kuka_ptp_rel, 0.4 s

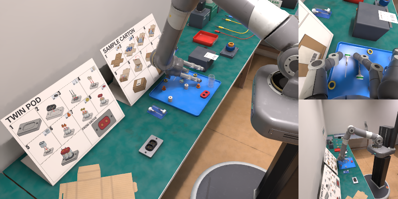R joints 23 61 4 103 110 -57 78, 496 -367 37, -15 -71 -69, -99 14 7, 30, tips 0 -28 176, 30 125 157, 0 25 178, -30 125 157. Torso joints 818. Camera 289 750 880, 23 -69 -68, -95 -31 -1

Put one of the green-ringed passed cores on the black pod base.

PTP_REL {A1 -0.35, A2 1.53, A3 -0.40, A4 -1.06, A5 -0.34, A6 0.36, A7 0.48}
GRIP(30.6)
